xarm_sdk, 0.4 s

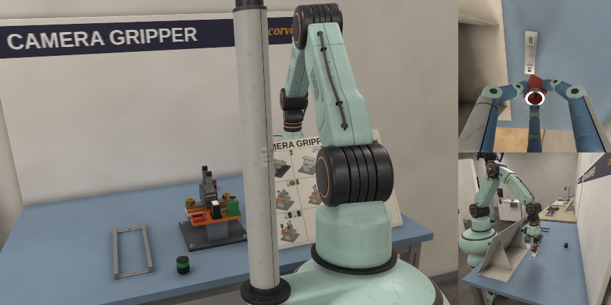R 496 -119 110, 0 -1 -100, 90 -44 0, 26, tips 0 -19 145, 19 10 146, -20 11 146. Base. Camera -625 420 574, 92 -26 -30, -29 -96 -4
arm.set_servo_cartesian([496.0, -119.4, 110.3, 179.9, 0.4, 64.1])
arm.set_gripper_position(157)
arm.move_thumb(0.0, -19.0, 145.5)
arm.move_index(19.1, 10.4, 146.4)
arm.move_middle(-19.7, 11.1, 146.0)
base.move(0.0, 0.0, 0.0)

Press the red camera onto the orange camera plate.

arm.set_servo_cartesian([489.9, -30.0, 162.6, 179.6, 0.1, 50.4])
arm.set_gripper_position(67)
arm.move_thumb(0.0, -2.2, 137.5)
arm.move_index(-6.1, -2.6, 131.3)
arm.move_middle(6.0, -0.3, 132.0)
